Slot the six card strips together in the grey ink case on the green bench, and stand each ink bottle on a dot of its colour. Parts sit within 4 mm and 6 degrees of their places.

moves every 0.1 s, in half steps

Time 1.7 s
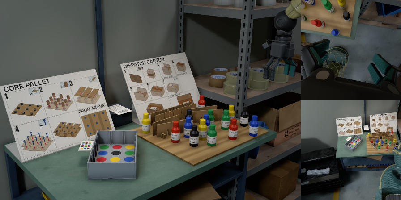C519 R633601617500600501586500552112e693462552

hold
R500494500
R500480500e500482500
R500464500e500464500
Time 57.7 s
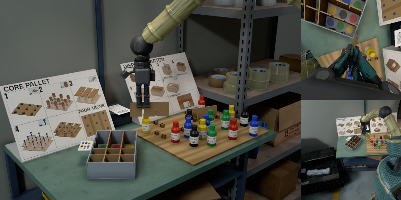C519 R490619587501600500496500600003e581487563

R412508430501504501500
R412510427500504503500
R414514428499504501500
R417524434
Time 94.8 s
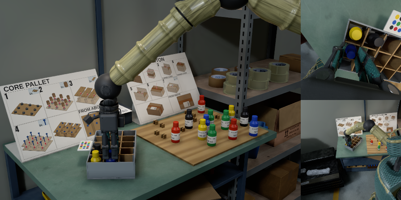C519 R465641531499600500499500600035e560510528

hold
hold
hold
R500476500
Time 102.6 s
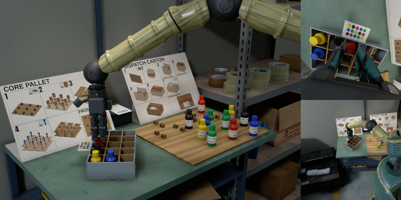C519 R453634557500600501499499600035e558520542

R569464517
R587476524
R599484526
R601490526
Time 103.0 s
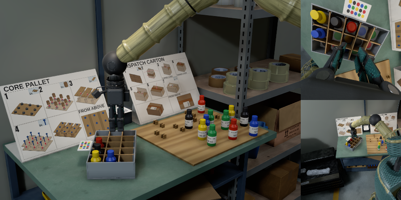C519 R471628562499600501499499600035e567501546

R601494526
R601496526
R601498526
R600500527
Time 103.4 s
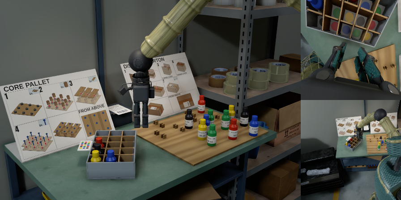C519 R493628567499600501498499600035e577486550

R599500526
R600500525
R601500526499500499500
R603500527
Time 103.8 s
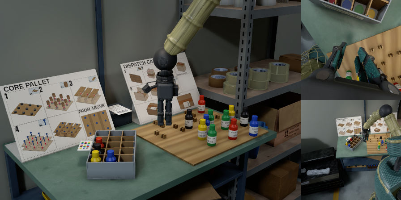C519 R515628573499600501498499600035e587476556

R600500527
R600502525
R600502525
R600502525
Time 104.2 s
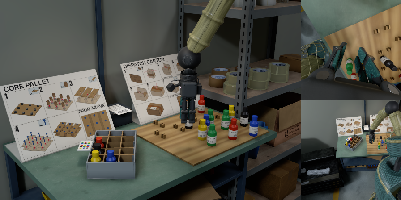C519 R537629578499600500498500600035e597469562

R599504526500502497500
R594506525
R576510518
R551510512
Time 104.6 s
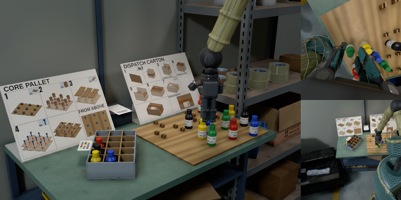C519 R557630584500600500499500600035e606464567

R524508506
hold
R500500500
hold
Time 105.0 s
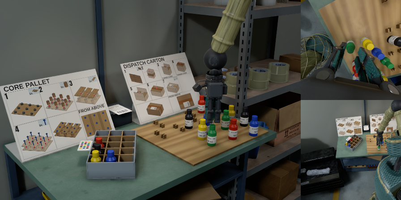C519 R560631584500600500499500600035e606464568

R501502499
R501518499
R503536497
R501542499
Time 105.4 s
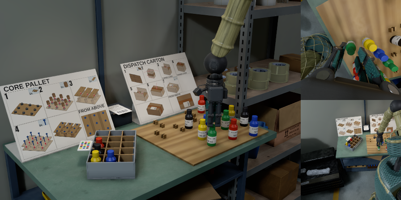C519 R561636584500600500499500600035e603467569

R500536500
R501522499
hold
hold
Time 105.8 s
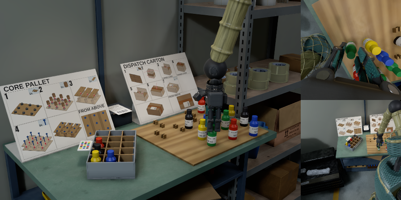C519 R561640584500600500499500600036e600471570

R500498500500500500479
R500500500
hold
hold
R500496500
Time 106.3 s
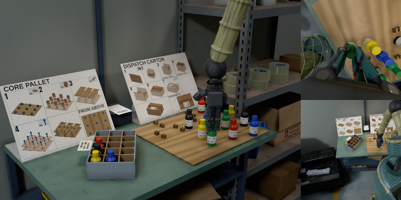C519 R561640584500600500499500600019e600471570

R500478500
R497458497
R483448489
R463448482
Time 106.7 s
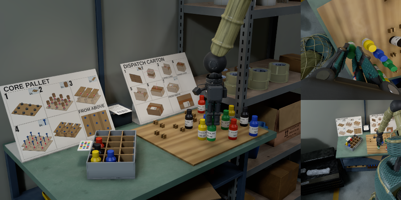C519 R559633583500600500499500600019e604466568

R432458473
R409468462
R401480457
R401484457
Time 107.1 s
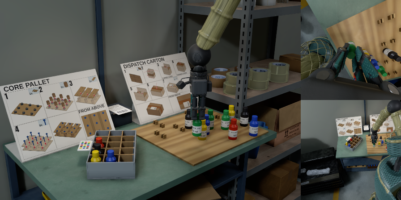C519 R542626576501600500499500600019e600465559

R402488458
R402490458
R402492458
R401492457
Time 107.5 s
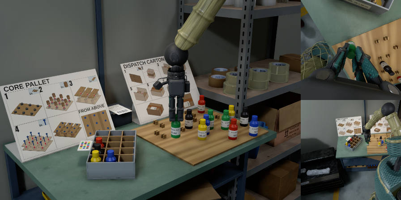C519 R520623567501600500499500600019e591471552

R401492457
R402494458
R401494457
R401494457
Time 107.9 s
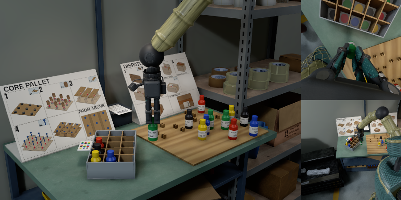C519 R499622558501600500499500600019e581479545

R402496458
R402496458
R402498458
R407500460500498503500
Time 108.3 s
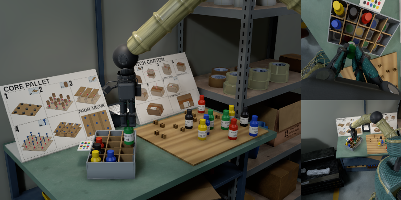C519 R477621549501600500499500600019e571491539

R424504467
R448506476
R475504488
R494500497
